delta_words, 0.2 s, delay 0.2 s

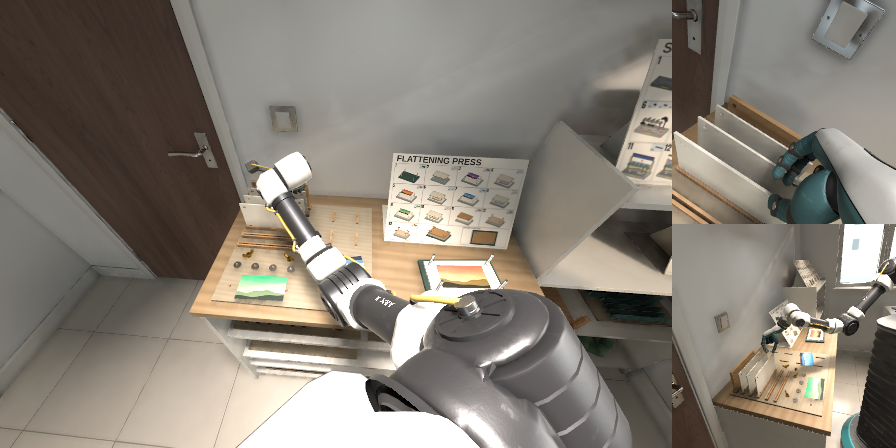R -158 539 625, -23 97 4, 0 -4 100, 16, tips 15 31 124, 24 62 125, 6 62 125, -10 41 66, -22 40 59. Base. Head -40 46. Camera 707, 0 72 69, 100 0 0

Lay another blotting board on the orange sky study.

R left 52 down 8 away 15 tipnear 2 cw 7 tipleft 2 open 1t500501500m500500500r500500500l500500500 B500500500
